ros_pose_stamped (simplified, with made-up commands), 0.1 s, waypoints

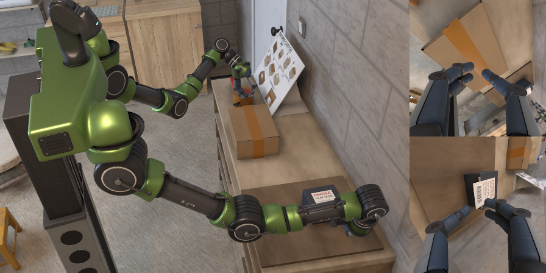R 715 -253 144, 9 76 -64, 8 64 76, 24, tips 0 -21 146, 12 20 146, -12 20 146. L 667 445 214, 15 -28 -95, 63 -71 31, 14, tips 0 16 145, 12 -15 146, -12 -15 146. Base. Camera 112 -995 1193, 18 77 -61, 95 -29 -8
right_pose: {position: {x: 0.7154, y: -0.2528, z: 0.1440}, orientation: {x: 0.056, y: 0.905, z: 0.421, w: 0.026}}
right_gripper: {position: 0.0239}
right_thumb: {thumb_x: 0.0000, thumb_y: -0.0211, thumb_z: 0.1456}
right_index: {index_x: 0.0115, index_y: 0.0201, index_z: 0.1461}
right_middle: {middle_x: -0.0115, middle_y: 0.0198, middle_z: 0.1462}
left_pose: {position: {x: 0.6666, y: 0.4453, z: 0.2143}, orientation: {x: 0.925, y: 0.344, z: 0.021, w: 0.161}}
left_gripper: {position: 0.0138}
left_thumb: {thumb_x: 0.0000, thumb_y: 0.0160, thumb_z: 0.1454}
left_index: {index_x: 0.0115, index_y: -0.0149, index_z: 0.1462}
left_middle: {middle_x: -0.0115, middle_y: -0.0150, middle_z: 0.1462}
base: {forward: 0.0000, left: 0.0000, turn_left: 0.000}

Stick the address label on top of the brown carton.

right_pose: {position: {x: 0.7152, y: -0.2531, z: 0.1436}, orientation: {x: 0.053, y: 0.906, z: 0.420, w: 0.025}}
right_gripper: {position: 0.0232}
right_thumb: {thumb_x: 0.0000, thumb_y: -0.0206, thumb_z: 0.1448}
right_index: {index_x: 0.0115, index_y: 0.0204, index_z: 0.1466}
right_middle: {middle_x: -0.0115, middle_y: 0.0200, middle_z: 0.1461}
left_pose: {position: {x: 0.6477, y: 0.4662, z: 0.1920}, orientation: {x: 0.922, y: 0.346, z: 0.060, w: 0.162}}
left_gripper: {position: 0.0141}
left_thumb: {thumb_x: 0.0000, thumb_y: 0.0164, thumb_z: 0.1456}
left_index: {index_x: 0.0115, index_y: -0.0152, index_z: 0.1463}
left_middle: {middle_x: -0.0115, middle_y: -0.0149, middle_z: 0.1458}
base: {forward: 0.0002, left: -0.0005, turn_left: 0.000}
